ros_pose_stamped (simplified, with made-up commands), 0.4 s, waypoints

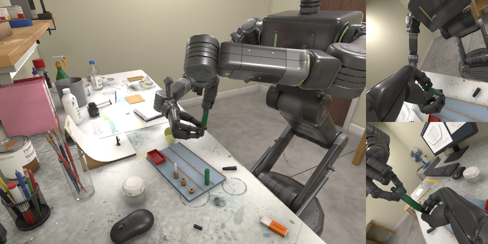R 510 -6 141, -51 84 -18, 86 51 -7, 5, tips 14 35 125, 23 56 125, 5 55 124, -10 43 56, -22 42 51. L 509 18 230, -3 -24 -97, 78 61 -17, 7, tips 16 -36 125, 24 -58 126, 6 -57 126, -10 -43 56, -22 -42 51. Base. Camera 898 478 511, -48 -73 -48, -82 57 -4
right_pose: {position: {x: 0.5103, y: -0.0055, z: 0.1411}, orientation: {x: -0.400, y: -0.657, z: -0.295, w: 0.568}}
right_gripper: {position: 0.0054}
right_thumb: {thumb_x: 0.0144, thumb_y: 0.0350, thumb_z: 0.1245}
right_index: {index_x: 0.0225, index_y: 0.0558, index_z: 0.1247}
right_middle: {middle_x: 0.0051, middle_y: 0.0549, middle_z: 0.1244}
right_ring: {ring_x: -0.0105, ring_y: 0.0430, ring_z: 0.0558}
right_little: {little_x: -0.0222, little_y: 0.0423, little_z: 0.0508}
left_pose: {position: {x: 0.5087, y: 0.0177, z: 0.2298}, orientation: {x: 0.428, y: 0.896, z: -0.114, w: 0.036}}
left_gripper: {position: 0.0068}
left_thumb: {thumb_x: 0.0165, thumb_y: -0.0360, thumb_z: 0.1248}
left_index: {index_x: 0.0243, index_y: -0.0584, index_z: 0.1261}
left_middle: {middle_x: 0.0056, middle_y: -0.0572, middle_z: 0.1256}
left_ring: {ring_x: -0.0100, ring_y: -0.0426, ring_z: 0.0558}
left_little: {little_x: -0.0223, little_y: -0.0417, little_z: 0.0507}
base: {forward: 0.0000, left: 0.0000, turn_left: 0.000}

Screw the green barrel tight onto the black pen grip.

right_pose: {position: {x: 0.5106, y: -0.0045, z: 0.1410}, orientation: {x: -0.324, y: -0.682, z: -0.219, w: 0.617}}
right_gripper: {position: 0.0000}
right_thumb: {thumb_x: 0.0168, thumb_y: 0.0660, thumb_z: 0.1105}
right_index: {index_x: 0.0207, index_y: 0.0432, index_z: 0.1196}
right_middle: {middle_x: 0.0050, middle_y: 0.0429, middle_z: 0.1184}
right_ring: {ring_x: -0.0107, ring_y: 0.0432, ring_z: 0.0556}
right_little: {little_x: -0.0218, little_y: 0.0423, little_z: 0.0506}
left_pose: {position: {x: 0.5088, y: 0.0178, z: 0.2294}, orientation: {x: 0.430, y: 0.895, z: -0.115, w: 0.036}}
left_gripper: {position: 0.0000}
left_thumb: {thumb_x: 0.0123, thumb_y: -0.0482, thumb_z: 0.1208}
left_index: {index_x: 0.0221, index_y: -0.0488, index_z: 0.1221}
left_middle: {middle_x: 0.0058, middle_y: -0.0528, middle_z: 0.1237}
left_ring: {ring_x: -0.0101, ring_y: -0.0428, ring_z: 0.0557}
left_little: {little_x: -0.0220, little_y: -0.0417, little_z: 0.0506}
base: {forward: 0.0000, left: 0.0001, turn_left: 0.000}
